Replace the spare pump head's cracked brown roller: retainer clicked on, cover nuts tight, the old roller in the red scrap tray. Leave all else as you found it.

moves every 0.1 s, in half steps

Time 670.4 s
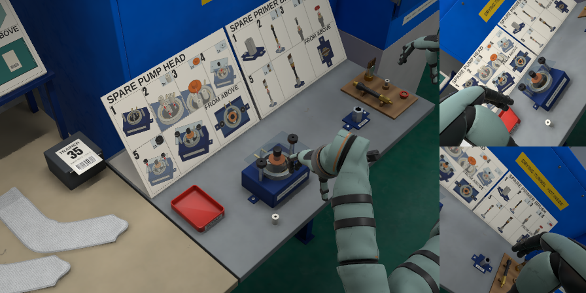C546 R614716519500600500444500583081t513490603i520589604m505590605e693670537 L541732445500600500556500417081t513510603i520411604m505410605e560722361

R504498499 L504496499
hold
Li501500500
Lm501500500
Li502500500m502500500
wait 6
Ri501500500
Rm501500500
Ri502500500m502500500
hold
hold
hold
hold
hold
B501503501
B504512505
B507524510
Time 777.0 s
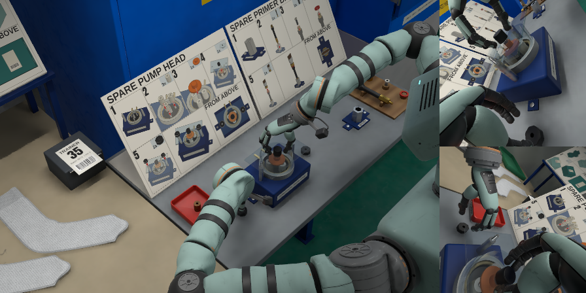C546 R530761498499600500400499508029t512518604i520560605m505560606e616706535 L507779472500600500490500401034t513484604i520438605m506437605e481732379

hold
R502484499t501498500i500502500m500502500
R504470500500498500500
R514466509500492500500
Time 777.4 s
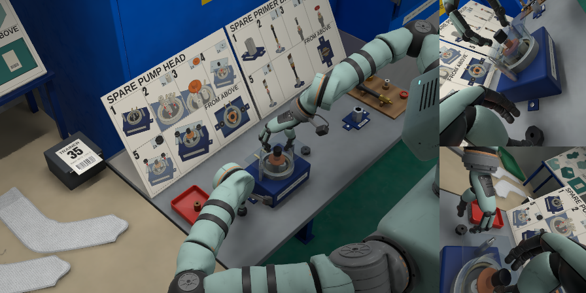C546 R530758498499600500400499507033t513517604i520562605m505562606e617704535 L507779472500600500490500401034t513484604i520438605m506437605e481732379

R526470524500488500500
R539484541500484500500
R551498555500480500500
R559508563500476500500
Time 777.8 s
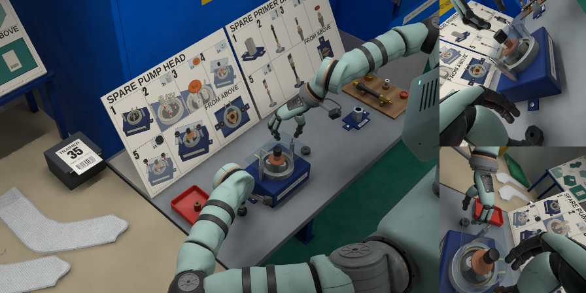C546 R536754505499600500400499497034t513516604i520562605m505563606e629705538 L507779472500600500490500401034t513484604i520438605m506437605e481732379

R562518566500474500500
R555534560502474499500
R547552548501474497500
R532564533499476498500
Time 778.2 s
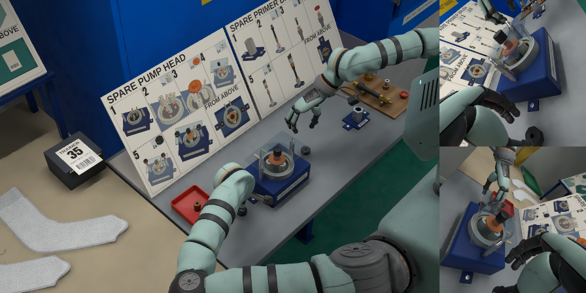C546 R550763520500600500403500475034t513516604i520562605m505563606e644712541 L507779472500600500490500401034t513484604i520438605m506437605e481732379

R521564520500478500500
R514556514502482499500
R510548509502486499500
R508534503500490500500
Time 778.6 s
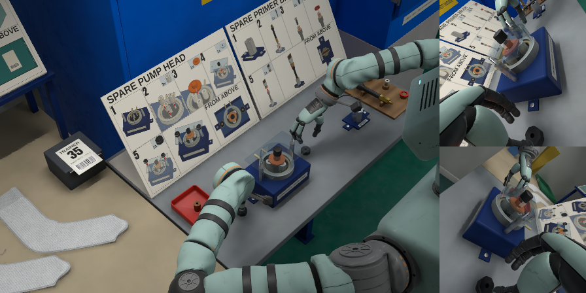C546 R553776524500600500408500462034t513516604i520562605m505563606e646721541 L507779472500600500490500401034t513484604i520438605m506437605e481732379

R505522502500494500500
hold
R501500497
hold
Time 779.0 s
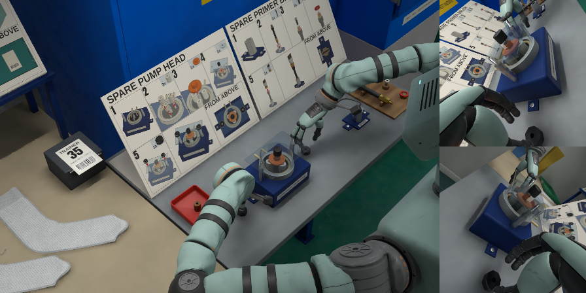C546 R553780525500600500409500459034t513516604i520562605m505563606e646723541 L507779472500600500490500401034t513484604i520438605m506437605e481732379

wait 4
R501496497
hold
hold
R499508498 L501508497
R499518498 L501520497
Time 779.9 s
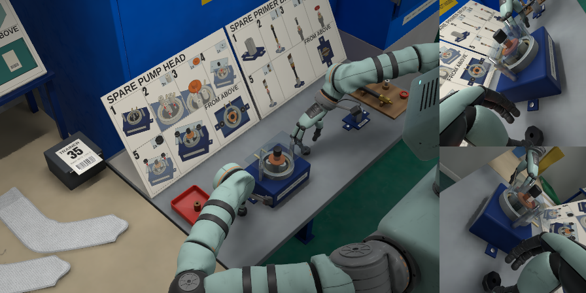C546 R553780525500600500409500459034t513516604i520562605m505563606e645723541 L507780472500600500490500401034t513484604i520438605m506437605e482733379

R502524499 L499526498
R502526499t500503500i500497500m500497500 L501526497t500498500i500501500m500503500
R502524499t500505500i500495500m500494500 L502522499t500495500i500504500m500505500
R502518499i500495500 L502518499
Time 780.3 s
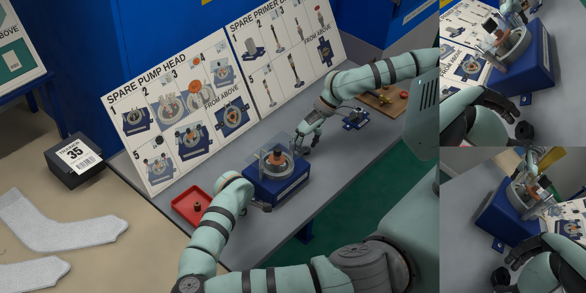C546 R553786525500600500409500459029t513518604i520560605m505560606e645727541 L507786472500600500490500401030t513482604i520439605m506440605e482736379

R501510497t500504500i500495500m500494500 L501510497t500496500m500505500
R501504497t500504500i500495500m500494500 L501504497t500497500i500503500m500505500
Rt500499500i500495500m500499499 Lt500497500m500505500
Rt500503499i499499499m500498498 Lt500501500i500503501m500499500
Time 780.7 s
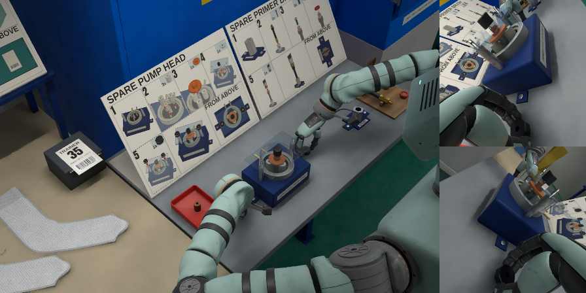C546 R553788525500600500409500459023t513520605i521555606m505555606e644728541 L507788472500600500490500401023t513479604i520443605m506444606e482737379

R502500499t501510498i499497499m500495498 L502500499i500503501
Rt501516496i499495498m500494498 Li500504500
R502496499t501512497i499496499m500495499 L502496499i500506500
R501484497500498500500t501512497i499495499m500494498 L501484497t500497500i500502500m500502500
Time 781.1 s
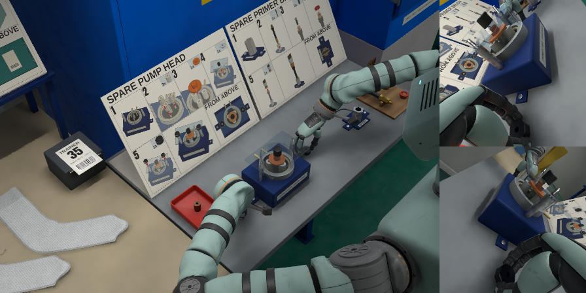C546 R553788525500600500409500459021t513522604i520555605m505555605e644728541 L507788472500600500490500401024t513481604i520446606m506443605e482738379

R500470496500496500500t501513497i499494498e496482500 L502468499t500492499i500503499m500504499
R497454493500492500500i499493498 L506454504500498500500t500491498
R496440489500490500500 L512442508500496500500t501491498i499505498m500504499
R492426484500488500500t501513496m499493497 L517428515500494500500t501490498m499505499
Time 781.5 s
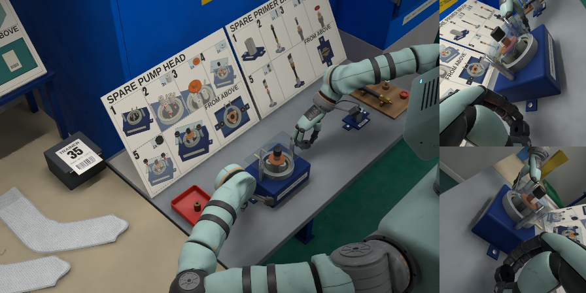C546 R552779524500600500411500454020t513522604i520555605m505555605e644723541 L508779473500600500491500400020t513478604i520447605m506444605e482732380

R486416480500484500500t501514496 L519416521500494500500t501489497i499507498m499506498
R482416475500484500500i499493498 L523416525500494500500t501488497
R477422468500484500500i499492498 L523422527500492500500
R475434464500486500500 L526432528502494499500
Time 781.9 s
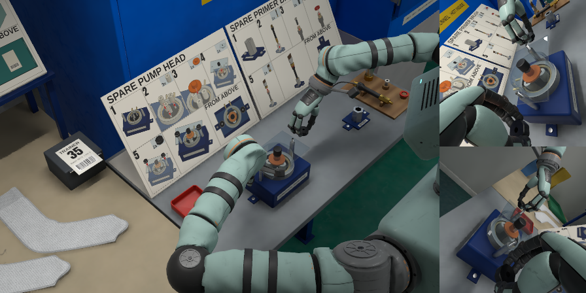C546 R549763519500600500416500445020t513522604i520555605m505555605e638716541 L511764478500600500496500400019t513478604i520447605m505445605e481723388

R475450463500488500500 L527446530502496499500
R475472463500490500500 L527470530500496500500
R477490468500492500500 L526490528500496500500
R484498476500494500500 L519498521
